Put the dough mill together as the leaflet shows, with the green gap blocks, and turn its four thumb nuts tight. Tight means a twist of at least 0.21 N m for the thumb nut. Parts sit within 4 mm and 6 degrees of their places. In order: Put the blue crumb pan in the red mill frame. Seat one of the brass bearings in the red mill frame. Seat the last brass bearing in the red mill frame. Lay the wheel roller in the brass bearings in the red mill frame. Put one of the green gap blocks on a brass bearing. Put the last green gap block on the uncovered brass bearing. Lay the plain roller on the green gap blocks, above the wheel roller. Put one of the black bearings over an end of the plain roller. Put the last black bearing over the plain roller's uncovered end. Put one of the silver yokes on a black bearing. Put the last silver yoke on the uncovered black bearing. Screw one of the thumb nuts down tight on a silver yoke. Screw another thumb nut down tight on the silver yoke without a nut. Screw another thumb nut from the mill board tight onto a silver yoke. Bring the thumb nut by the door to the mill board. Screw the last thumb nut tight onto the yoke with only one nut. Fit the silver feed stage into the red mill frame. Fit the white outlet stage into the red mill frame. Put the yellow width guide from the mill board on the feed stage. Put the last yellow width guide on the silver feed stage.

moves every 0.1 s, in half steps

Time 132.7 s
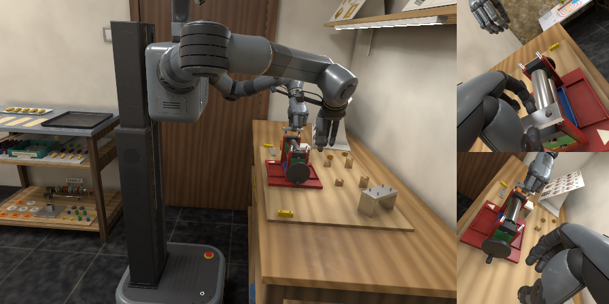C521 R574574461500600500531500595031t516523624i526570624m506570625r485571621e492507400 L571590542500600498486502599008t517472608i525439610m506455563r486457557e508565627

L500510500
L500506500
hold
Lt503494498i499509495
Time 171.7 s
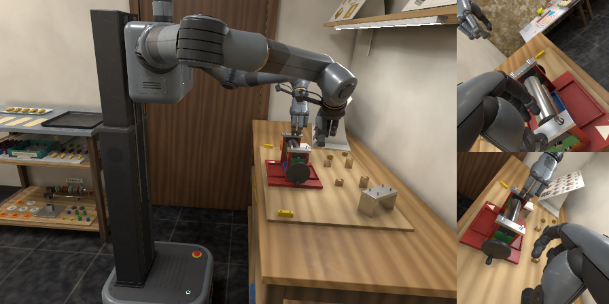C521 R573574462500600500531500595028t518516608i527577609m506544575r487540566e490504404 L572589539500600500505500600026t517476623i525432624m506433624r487460567e506549617

L533498497
R498500500 L535498498i500499500
R500500498 L537500492t495496500
L535500492t495493499
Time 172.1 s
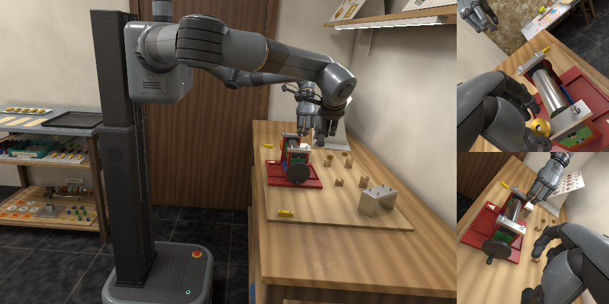C521 R573574462500600500531500595028t518516608i527577609m506544575r487540566e490504404 L579589539500600500505500600035t518482624i526431624m506431624r487460567e511548613

L523500517t496491499
R498500498 L505498548t499494499
L486498546t501500500
R498496508 L472498523
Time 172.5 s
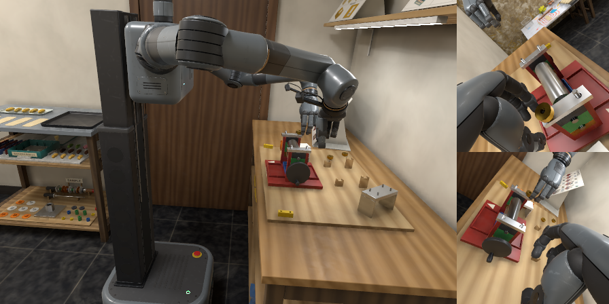C521 R573574460500600500531500595028t518516608i527577609m506544575r487540566e489504404 L581589544500600500505500600029t515474623i526425625m506431624r487460567e510547615

L465502509i499506499
R500500502 L465502509i499510499
L463502510i499511499m500501500
L463502508i499510499m500505499
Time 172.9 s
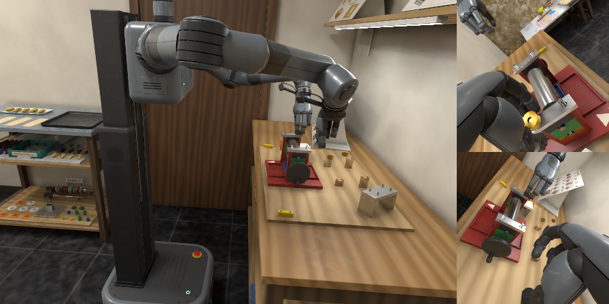C521 R573574460500600500532500595028t518516608i527577609m506544575r487540566e490504404 L575589545501600500505500600032t516475623i526430625m506423626r487460567e506548619

L474502480i500504499m500509498
L490504453i500498500m500511497
L511502459m500508498
R501502494 L526500483m500501500
